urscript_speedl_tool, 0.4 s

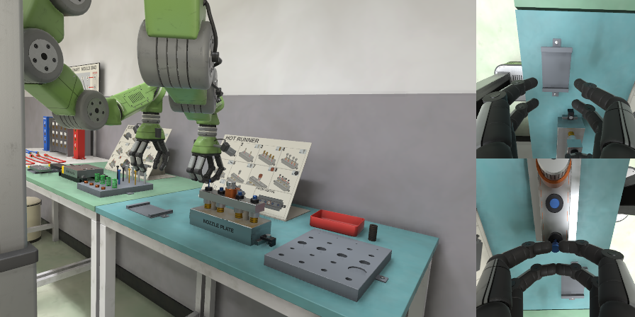R -93 199 964, 0 100 0, -63 0 -78, 6, tips 18 -11 130, 18 11 130, -18 6 130, -18 -6 130. L -292 171 1044, 0 100 0, 63 0 78, 54, tips 18 35 147, 18 -35 147, -18 -35 147, -18 35 146. Base. Camera 299, 1 12 99, 100 -6 0

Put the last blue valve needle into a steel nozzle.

speedl(in_tool([-0.001, -0.001, 0.025, 0.00, 0.00, 0.00]), a=5) # right
rq_move(255) # right
set_thumb([0.000, 0.000, 0.000]) # right
set_index([0.000, 0.000, 0.000]) # right
set_middle([0.000, 0.000, 0.000]) # right
set_ring([0.000, 0.000, 0.000]) # right
speedl(in_tool([0.000, 0.000, 0.000, 0.00, 0.00, 0.00]), a=5) # left
rq_move(144) # left
set_thumb([0.000, 0.000, 0.000]) # left
set_index([0.000, 0.000, 0.000]) # left
set_middle([0.000, 0.000, 0.000]) # left
set_ring([0.000, 0.000, 0.000]) # left
set_base([0.000, 0.000, 0.000])
